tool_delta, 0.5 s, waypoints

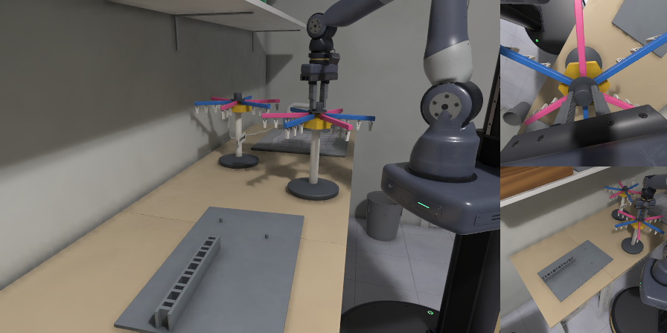R 208 149 1066, 0 100 0, -84 0 -55, 30. Base. Camera 1178, 0 31 95, 100 0 0

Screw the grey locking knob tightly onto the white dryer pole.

R500500500501501570470 B500500500
